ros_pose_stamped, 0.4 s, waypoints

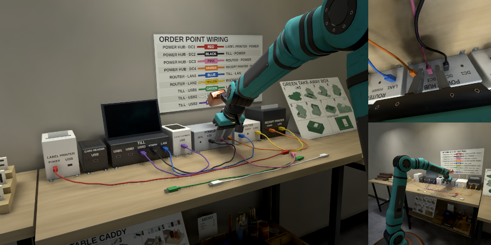R 885 -85 51, 57 6 -82, -11 99 0, 29. Camera -97 413 330, 93 -32 -19, -34 -94 -5
pose: {position: {x: 0.8852, y: -0.0848, z: 0.0513}, orientation: {x: -0.053, y: 0.952, z: 0.017, w: 0.300}}
gripper: {position: 0.0286}

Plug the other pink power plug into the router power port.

pose: {position: {x: 0.8256, y: -0.1140, z: 0.0886}, orientation: {x: -0.007, y: 0.954, z: 0.003, w: 0.300}}
gripper: {position: 0.0186}
